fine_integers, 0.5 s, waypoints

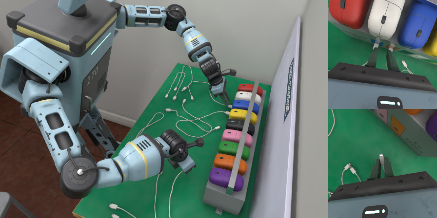R 520 -187 66, 27 27 -92, 71 -70 0, 11. L 640 232 91, 55 -1 -84, -3 -100 -1, 25. Base. Camera 555 -798 917, -16 72 -67, 97 24 3
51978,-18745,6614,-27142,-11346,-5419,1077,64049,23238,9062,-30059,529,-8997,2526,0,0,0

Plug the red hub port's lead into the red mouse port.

52304,-19945,10737,-29589,-6168,-5414,0,62164,15801,8705,-29179,-4980,-7408,2526,9,-5,-2
